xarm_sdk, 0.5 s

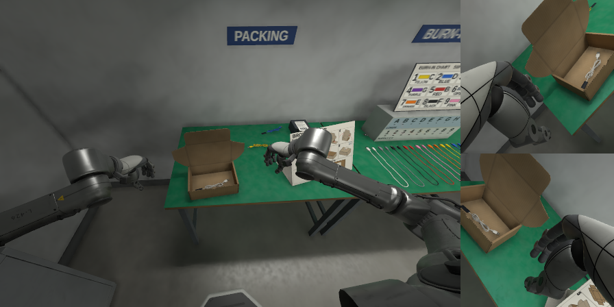R 547 -246 1084, 0 0 -100, 94 34 0, 32, tips 15 27 134, 25 75 136, 7 75 135, -11 76 131. L 548 254 1084, 0 0 -100, -94 34 0, 43, tips 14 -21 135, 25 -80 136, 6 -80 136, -12 -81 132. Base. Head -8 45. Camera 132 -9 1603, 70 -10 -71, -14 -99 0
right.set_servo_cartesian([547.1, -246.2, 1083.8, 179.8, 0.0, 109.8])
right.set_gripper_position(265)
right.move_thumb(14.6, 26.6, 134.1)
right.move_index(24.9, 74.9, 135.6)
right.move_middle(6.6, 75.3, 135.5)
right.move_ring(-11.3, 76.0, 131.3)
left.set_servo_cartesian([547.5, 254.4, 1084.2, 179.9, 0.0, -110.2])
left.set_gripper_position(350)
left.move_thumb(13.7, -21.1, 134.7)
left.move_index(24.6, -79.9, 135.6)
left.move_middle(6.3, -80.0, 135.6)
left.move_ring(-11.6, -80.6, 131.6)
base.move(0.0, 0.0, 0.0)
head.move(-8.1, 44.9)

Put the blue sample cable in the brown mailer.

right.set_servo_cartesian([547.1, -247.6, 1083.7, 179.9, -0.1, 109.8])
right.move_thumb(14.8, 26.5, 134.2)
right.move_index(24.9, 74.5, 135.0)
right.move_middle(5.9, 75.2, 135.0)
left.set_servo_cartesian([547.8, 253.2, 1084.4, 179.9, 0.1, -110.1])
left.set_gripper_position(354)
left.move_thumb(13.8, -21.7, 134.7)
left.move_index(24.5, -79.7, 135.6)
left.move_middle(6.3, -79.8, 135.5)
left.move_ring(-11.2, -80.1, 131.5)
base.move(113.0, -75.7, 9.5)
